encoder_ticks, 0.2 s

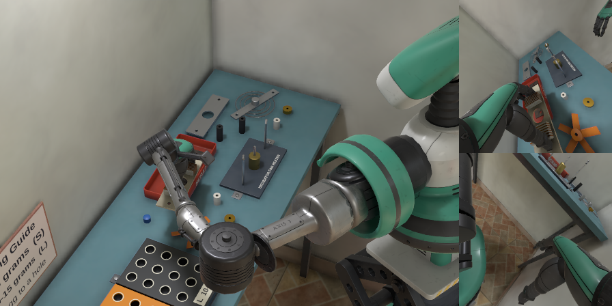R joints -41 43 3 136 43 -45 -24, 262 -200 693, 0 0 -100, 70 71 0, 96, tips 15 -12 123, 21 106 124, 4 106 125, -12 107 122, -28 104 102. L joints 71 95 -65 109 116 -56 -43, 444 371 926, 1 -1 -100, -66 75 -2, 96, tips 15 12 123, 21 -104 125, 4 -104 125, -13 -105 122, -28 -97 106. Torso joints 216. Base. Camera -554 938 2123, 59 -41 -70, -57 -82 0
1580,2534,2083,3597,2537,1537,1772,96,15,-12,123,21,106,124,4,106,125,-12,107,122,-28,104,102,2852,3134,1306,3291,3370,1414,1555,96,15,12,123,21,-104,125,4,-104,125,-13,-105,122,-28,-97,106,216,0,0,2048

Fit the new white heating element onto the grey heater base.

1579,2534,2083,3597,2538,1538,1771,96,15,-12,123,21,106,124,4,106,125,-13,107,122,-28,104,102,2855,3090,1338,3352,3302,1414,1667,86,15,-36,125,20,-79,129,4,-88,125,-12,-99,123,-28,-97,107,216,0,0,2048
